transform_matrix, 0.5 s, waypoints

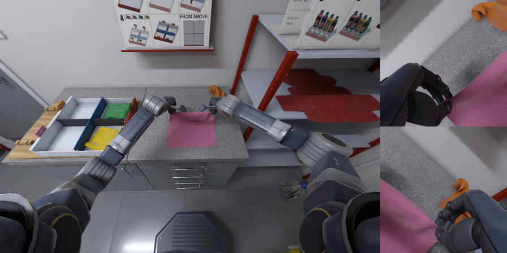R 642 -124 76, 16 2 -99, 98 11 16, 0, tips 16 42 122, 24 56 125, 7 56 124, -11 43 56, -22 42 51. L 643 96 79, 17 -3 -98, -97 15 -18, 0, tips 17 -42 122, 23 -56 125, 6 -53 123, -10 -43 56, -22 -42 51. Base. Head 0 52. Camera 109 0 635, 61 0 -79, 0 -100 0
right matrix: -0.114 0.980 0.163 0.642 0.993 0.113 0.017 -0.124 -0.002 0.164 -0.986 0.076; gripper: 0.000; thumb: 0.016 0.042 0.122; index: 0.024 0.056 0.125; middle: 0.007 0.056 0.124; ring: -0.011 0.043 0.056; little: -0.022 0.042 0.051
left matrix: -0.155 -0.973 0.173 0.643 -0.988 0.152 -0.030 0.096 0.003 -0.175 -0.984 0.079; gripper: 0.000; thumb: 0.017 -0.042 0.122; index: 0.023 -0.056 0.125; middle: 0.006 -0.053 0.123; ring: -0.010 -0.043 0.056; little: -0.022 -0.042 0.051
base: 0.000 0.000 0.000
head: 0.000 0.908

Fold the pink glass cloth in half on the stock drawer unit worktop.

right matrix: -0.114 0.979 0.167 0.640 0.993 0.113 0.017 -0.124 -0.002 0.168 -0.986 0.077; thumb: 0.017 0.054 0.117; index: 0.022 0.049 0.122; middle: 0.006 0.049 0.121
left matrix: -0.155 -0.972 0.176 0.640 -0.988 0.152 -0.030 0.098 0.002 -0.179 -0.984 0.079; thumb: 0.017 -0.056 0.116; index: 0.022 -0.049 0.122; middle: 0.005 -0.048 0.121; ring: -0.011 -0.043 0.056
